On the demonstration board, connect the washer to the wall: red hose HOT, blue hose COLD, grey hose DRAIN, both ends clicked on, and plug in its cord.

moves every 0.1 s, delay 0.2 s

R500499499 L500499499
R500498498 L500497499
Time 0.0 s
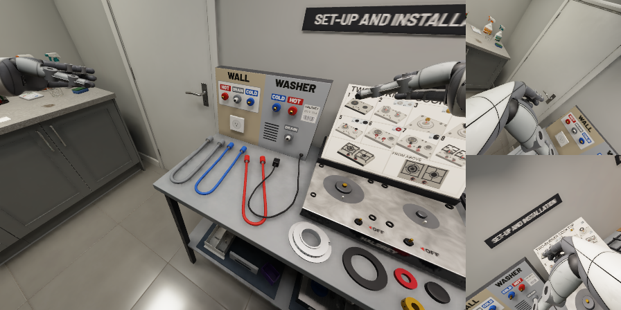C539 R573528338461539583590500543104t509490633i525612635m507613635r489613631e647527255 L410529361583528548552490415104t509510633i525388635m507387635r489387631e358591277

R501494498e500495500 L501493498e500494501
R501488499e500489500 L501488498e501489500
R501482498e500483501 L501482498e501483500
R500478498e500480501 L500477498e500478501
R500474499e499478502 L500473498e499474502
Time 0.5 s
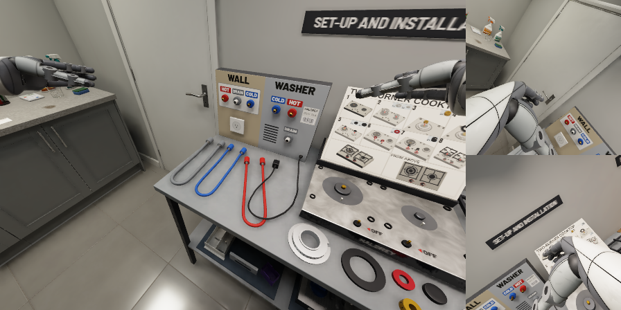C539 R573527337461539583590500543104t509490633i525612635m507613635r489613631e647527255 L410529361583528548552490415104t509510633i525388635m507387635r489387631e358591277

R500474499e499479502 L500474499e499475502
R501477499e500480501 L501477499e500477501
R501479499e500480501 L501479499e501479501
R501478498e500479501 L501478498e501479501
R500478498e500479501 L500478498e500479501
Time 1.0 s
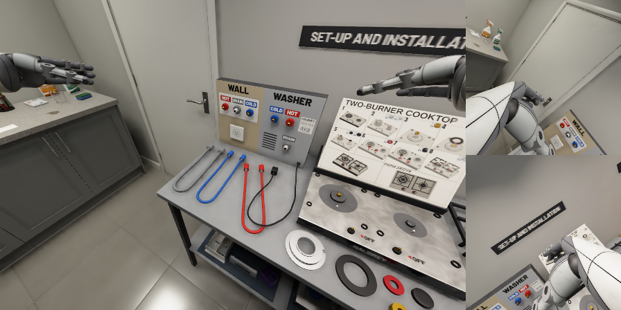C539 R573526338461539583590500543104t509490633i525612635m507613635r489613631e647527255 L410528361583528547552490415104t509510633i525388635m507387635r489387631e358591278

R500479498e500481501 L500479498e500480500
R501479499e500481501 L500479499e500479501
R501480499e500481501 L501479499e501480501
R501480499e500480501 L501479499e501480500
R500478498e500479501 L500477498e500479500
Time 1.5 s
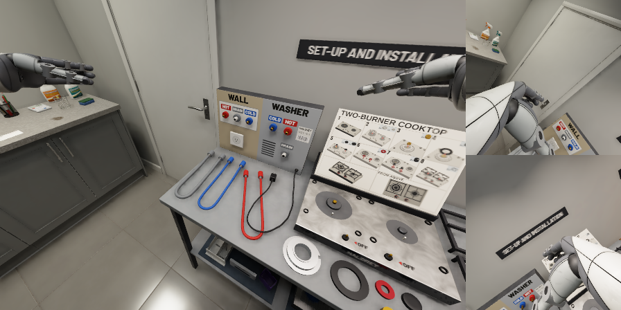C539 R573526338461539583590500543104t509490633i525612635m507613635r489613631e647526255 L410527361583528548552490415104t509510633i525388635m507387635r489387631e358589278

R500478498e500480501 L500478498e500479501
R500480498e500482501 L500480498e500481501
R501481499e500483501 L501481499e501482501
R501479499e500481501 L501479499e500480501
R501480498e500481501 L501480498e500481500
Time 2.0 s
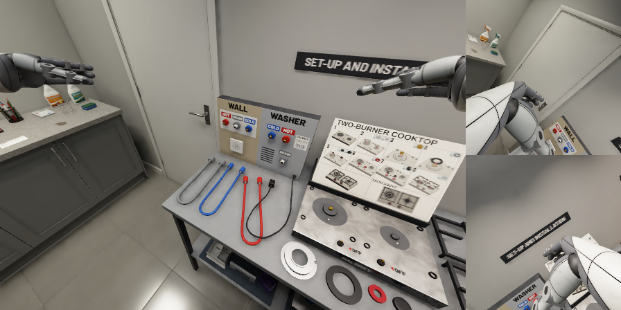C539 R573526337461539583590500543104t509490633i525612635m507613635r489613631e647526255 L410527361583528548552490415104t509510633i525388635m507387635r489387631e358589278

R501482498e500482501 L500482498e501483500
R500485498e501483501 L500485498e502486499
R500491498e500488501 L501490498e502490499
hold
R501499499 L501498499
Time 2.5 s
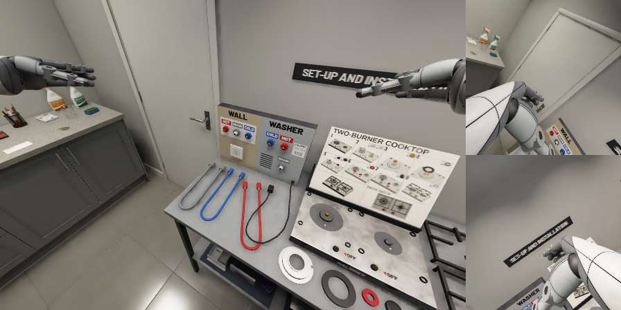C539 R573528337461539583590500543104t509490633i525612635m507613635r489613631e647527255 L410529361583528548552490415104t509510633i525388635m507387635r489387631e358591277

hold
hold
hold
B500501499
B502507495
B505516489
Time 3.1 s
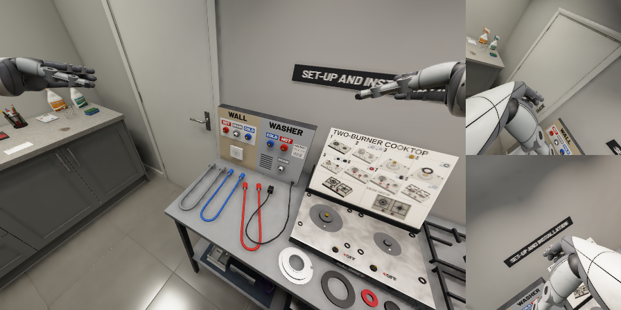C539 R573528337461539583590500543104t509490633i525612635m507613635r489613631e647527254 L410529361583528548552490415104t509510633i525388635m507387635r489387631e358591277

B509526483
B512535476
B515544470
B518551465
B521556461
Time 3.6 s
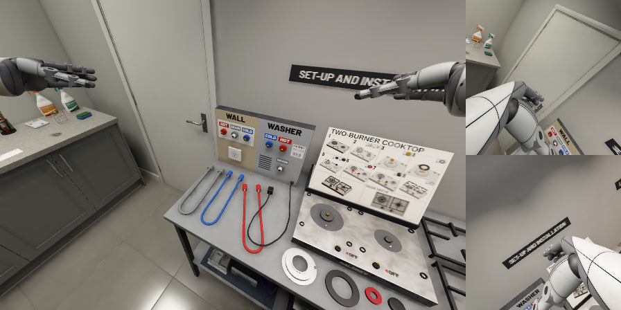C539 R573528338460539583590500543104t509490633i525612635m507613635r489613631e644527255 L409529362583528548552490415104t509510633i525388635m507387635r489387631e355591281

B522560458
B522562457
B523563456
B523562457
B522560459
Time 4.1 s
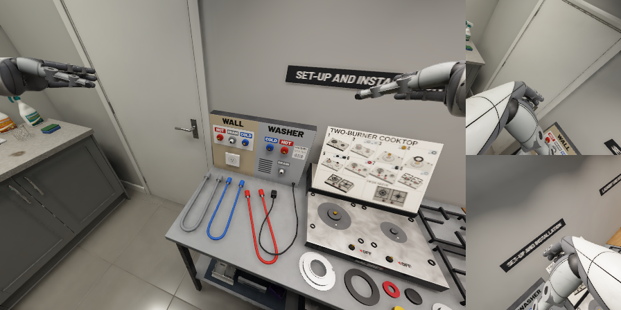C539 R573528338461539583590500543104t509490633i525612635m507613635r489613631e644527254 L410529361583528548552490415104t509510633i525388635m507387635r489387631e356591281

B520555462
B517550465
B515543470
B512534476
B508524483
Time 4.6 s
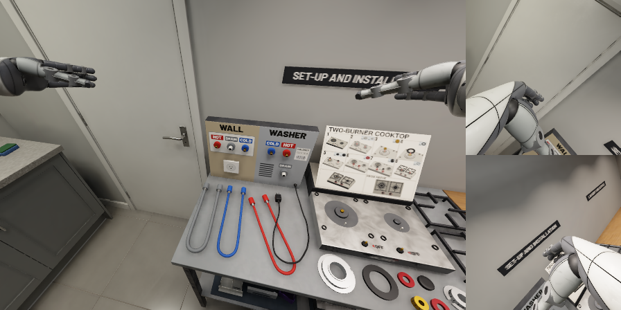C539 R574528337461539583590500543104t509490633i525612635m507613635r489613631e647527253 L410529361583528547552490415104t509510633i525388635m507387635r489387631e358591279

B505515490
hold
hold
hold
hold
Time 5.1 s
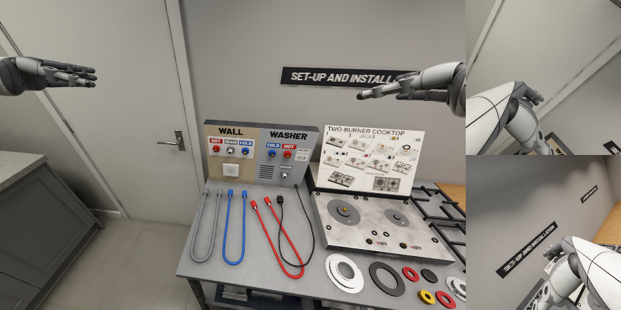C539 R574528337461539583590500543104t509490633i525612635m507613635r489613631e648527253 L410529361583528547552490415104t509510633i525388635m507387635r489387631e359591277

hold
hold
hold
Lr499514501
Lr499542493
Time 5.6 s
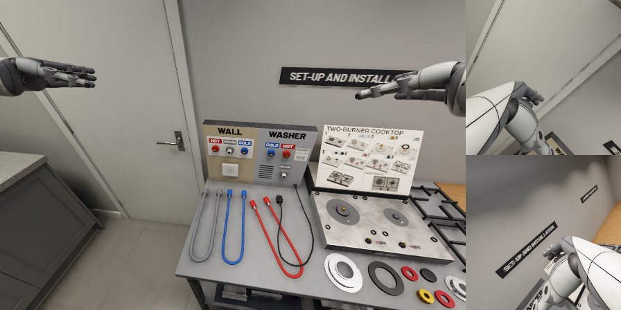C539 R573528338461539583590500543104t509490633i525612635m507613635r489613631e647527255 L410529361583528548552490415104t509510633i525388635m507387635r489387631e358591277

Li501500500r500565465
Lr501552445
Lr502526453
hold
Lr501501493
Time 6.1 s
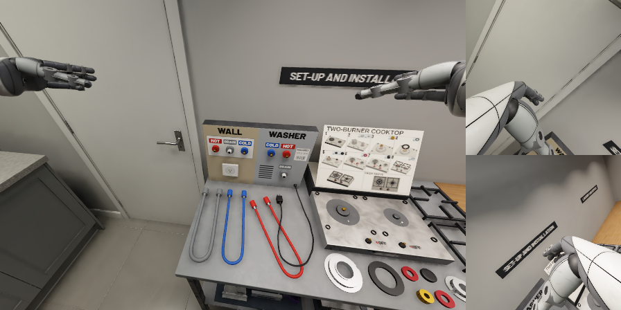C539 R573528337461539583590500543104t509490633i525612635m507613635r489613631e647527255 L410529361583528548552490415104t509510633i526388635m507387635r488456588e358591277

Lr500500495
hold
Rr499486501
Rr499458493
Ri501500500r500435464
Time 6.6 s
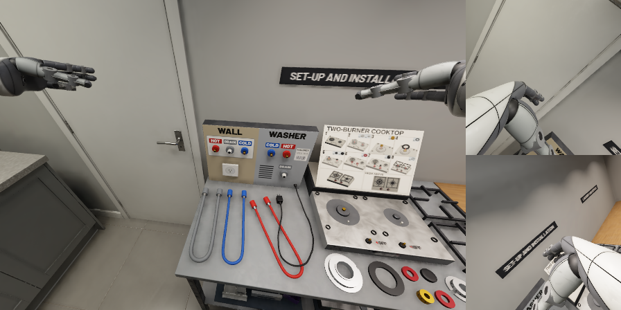C539 R573528337461539583590500543104t509490633i525612635m507613635r488610632e647527255 L410529361583528548552490415104t509510633i526388635m507387635r489457572e358591277

Rr501448445
Rr502474453
hold
Rr501499493
R501500498t500503501i500499500m500499500r500501495 Lt500497501i500501501m500501500
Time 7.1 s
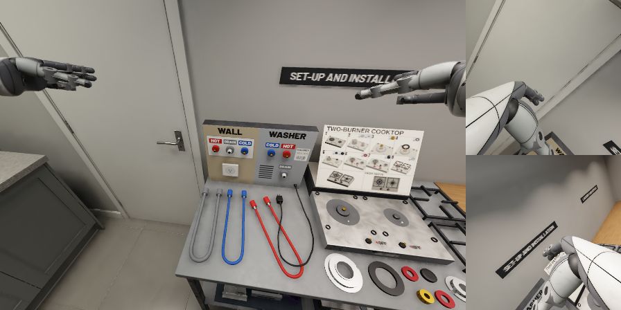C539 R573528337461539583590500543104t509490633i526612635m507613635r489543578e647527255 L410529361583528548552490415104t509510633i526388635m507387635r489457572e358591277

R505507499495497504500t501506501i500495501m500496500r500501496 L504503499501502501500t501494501i500505501m500504500
R512517499488492509500t501509501i500492501m500492500 L510510501502505503500t501491501i500508501m500508500
R517524499483489513500t502510500i500490500m500490500 L517517503502509506500t502490500i500509500m500510500
R519527498481488516500t502509500i500490500m500489500 L522522504503512508500t502491499m500511500
R519529500483489520500t501509499i500491499m500489500 L524527505504513508500t501491500m500511500
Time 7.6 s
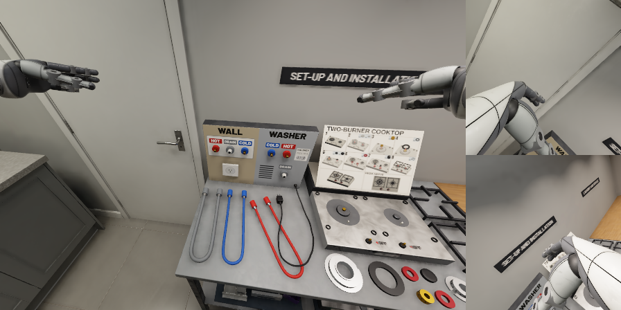C539 R576533337452545575587513548092t510498634i526605636m506607635r489544571e650528243 L412532362585530544548493412091t510502634i525397638m506393635r489457572e360594277

R518530501485491523500t502509500i500491500m500489500 L525530506505513508500t501491500i500503499m500511500
R517531502488495525500t502510500i500490500m500489500 L525530506506513509500t502490500i500507499m500511500
R516532502491499527500t502511500i500489500m500489500 L526530505506513509500t502490500i500510500m500511500
R516533502493502528500t500501500i500499500m500499500 L526530504506512508500t501497500i500510500m500505500
R515534502495505528500t501513499i499494500m500493499r500500498 L526529503507512508500t500497500i500505500m500504500
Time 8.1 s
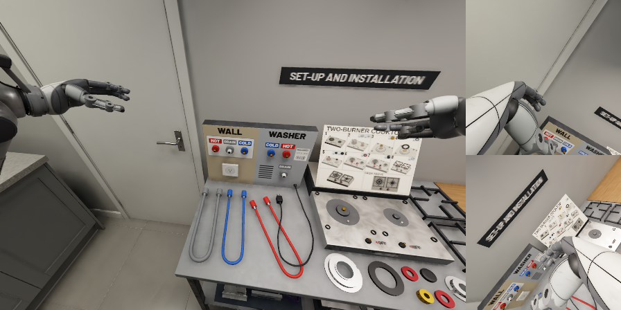C539 R583549338424537554564557551061t512512634i526589636m506589635r489544571e650526223 L426548365587541526525507403064t512488634i526405635m506411635r489457572e364602278

R515534503496510527500t500499500i500498500m500498500r499500500 L527529502507511509500t500498500i500504500
R513535504496514526500t500503500i500495500m500495500r500500501 L527530502507511509500t500501500i500501500m500501500e512514505
R511535503497516525500t500509499i500494499m500495499r500500501 L527529502508511509500t501489499i500507500m500506499r500499498
R509533503498517524500t500499500i500499500m501500500 L527529502508510509500t500499500i500502500m501500500r500499500
R507532504498519523500t500499500m500501500 L527529501508509509500t500496500i500503500m500502500
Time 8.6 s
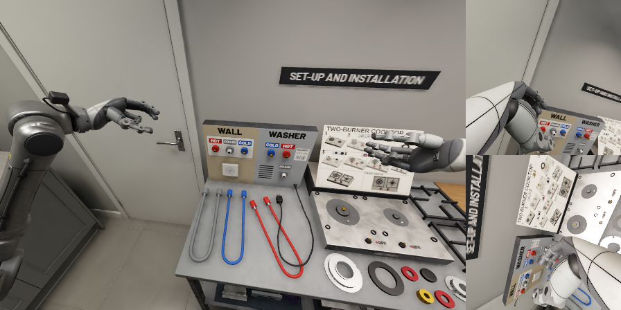C539 R590568341425500566531588535045t514520634i525582635m506582635r489543571e649526219 L442567367583554512499523403051t513483634i526414636m506417635r489457571e369609280

R505531504498519522500m500502501 L527528501508509509500t499504501m500497501r500500501
R502529504498519522500 L528528501508509509500t500502500
R501529505497519523500 L528528501509509509500
R498528507496519523500 L528528500509509509500
R496528509496518522500 L528528500508509509500
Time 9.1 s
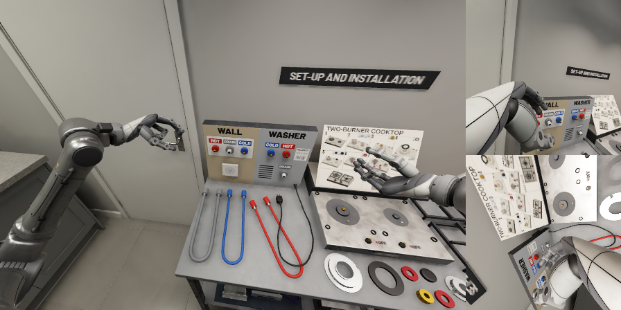C539 R593582345452479586505596526047t513519634i525582636m507583635r489544571e653540225 L455581368575565508479534408049t513482634i526417636m507417636r489456571e375614282

R494528511494518521500e502542525 L528528500509508510500e516510509
R492529513490518521500e499541530 L529528501509508510500
R489530516487518519500e497533535 L529528500509508510500
R486530517485517518500 L529528499509508510500
R483530519482516517500 L529527500509508510500
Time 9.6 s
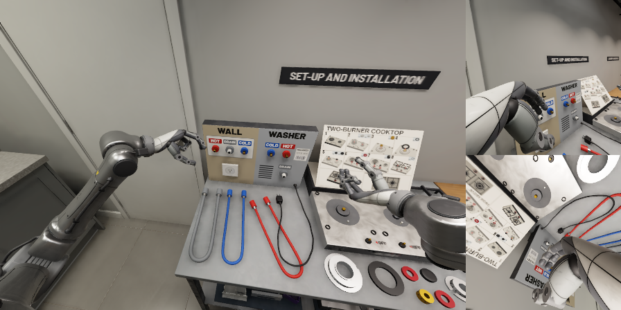C539 R592598352492480598474595518047t513519634i525582636m507582635r489544571e653560238 L470598369564577508458543420049t513482634i526417636m507416636r489456571e382619286

R481531520480515515500 L529527500508508510500
R480530520478512514500 L529528499508507511500
R478528520475510513500 L530527499509507511500
R478526518474509512500 L530527499509507512500
R477525517474508513500 L530527498509508512500
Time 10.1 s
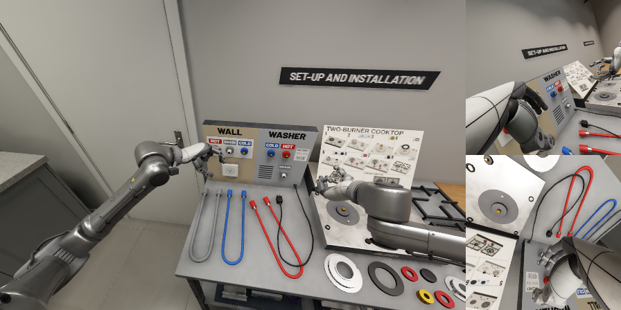C539 R585616363520516597450586496047t513519634i525582636m507582635r489544571e647568262 L486614369549587513439544434049t513482634i526417636m507416636r489456571e391622292

R476524516474507514500 L530527498508508512500
R476522515475507514500 L531526498508507512500
R476521513476507516500 L532526498508507513500
R477519512477506518500 L532527497509507514500
R477518510479506520500 L532526497509507514500
